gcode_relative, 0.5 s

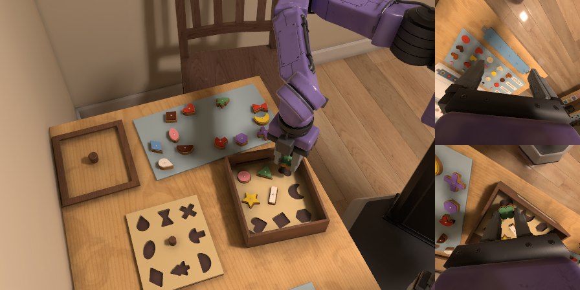R 352 -364 860, 0 0 -100, -7 100 0, 30. L 581 5 1028, 0 0 -100, 0 100 0, 94. Base. Camera 921 -141 1694, -49 -36 -80, -59 80 0

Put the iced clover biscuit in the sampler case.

T1 G91 G1 X0.4 Y-0.1 Z-23.8 A0.0 B0.0 C0.0 S24.3
